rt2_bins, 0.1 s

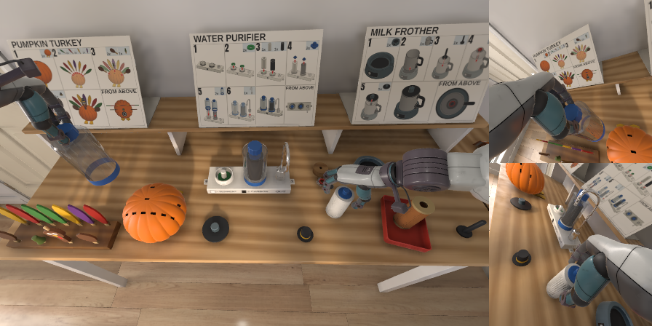R 521 -278 106, 0 0 -100, 86 50 0, 71, tips 21 12 153, 30 104 154, 6 104 154. L 764 413 405, 1 0 -100, -99 -17 -1, 37, tips 22 -29 153, 30 -88 155, 5 -84 154. Camera 272 104 741, 60 -15 -79, -30 -95 -4

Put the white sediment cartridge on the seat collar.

0 128 128 128 128 128 128 121 128 130 128 128 126 128 128 125 128 128 128 128 128 128 128 208 128 128 128 128 128 128 128 128 128
